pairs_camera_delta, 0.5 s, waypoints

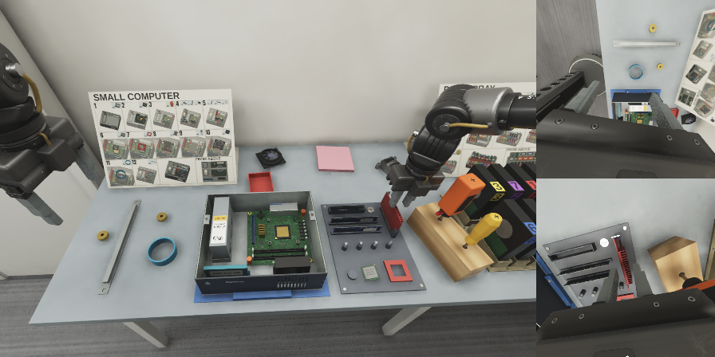R 354 63 707, 0 68 73, 100 -3 3, 26. L -330 27 445, 0 68 73, 18 -72 67, 87. Base. Head -3 47. Camera 650, 0 -68 -73

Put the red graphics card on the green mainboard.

R: position x=+0 y=+23 z=+24 rotation rx=-0.1 ry=+0.3 rz=-0.3 | L: position x=+0 y=+0 z=+0 | base forward=+0 left=+0 turn_left=+0.0 | head pan=+0.2 tilt=+0.1
